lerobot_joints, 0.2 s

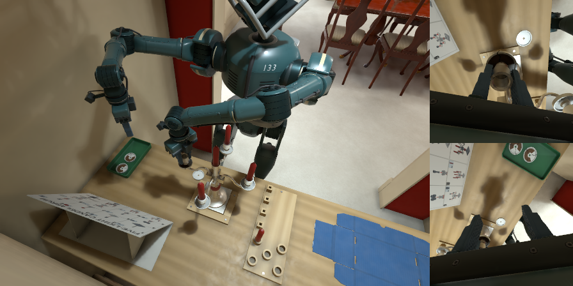R joints 109 65 -98 103 -80 98 85, 437 -339 361, 0 -1 -100, -74 -67 1, 66. L joints 106 -16 -115 71 -65 71 148, 408 -138 244, 0 4 -100, -93 37 1, 30. Torso joints 445. Base. Camera 840 176 961, -59 -26 -77, -41 91 1
{"right_j1.pos": 109.4, "right_j2.pos": 65.3, "right_j3.pos": -98.1, "right_j4.pos": 102.6, "right_j5.pos": -80.2, "right_j6.pos": 98.0, "right_j7.pos": 85.3, "right_grip.pos": 60, "left_j1.pos": 105.9, "left_j2.pos": -15.9, "left_j3.pos": -114.7, "left_j4.pos": 71.2, "left_j5.pos": -65.3, "left_j6.pos": 71.3, "left_j7.pos": 147.5, "left_grip.pos": 27, "t1.pos": 444.7, "forward.pos": 0.0, "left.pos": 0.0, "turn_left.pos": 0.0}

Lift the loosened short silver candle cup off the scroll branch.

{"right_j1.pos": 109.4, "right_j2.pos": 65.3, "right_j3.pos": -98.0, "right_j4.pos": 102.6, "right_j5.pos": -80.2, "right_j6.pos": 98.0, "right_j7.pos": 85.3, "right_grip.pos": 60, "left_j1.pos": 106.7, "left_j2.pos": -16.1, "left_j3.pos": -115.5, "left_j4.pos": 71.2, "left_j5.pos": -63.8, "left_j6.pos": 70.6, "left_j7.pos": 158.2, "left_grip.pos": 19, "t1.pos": 444.7, "forward.pos": 0.1, "left.pos": -0.1, "turn_left.pos": 0.0}
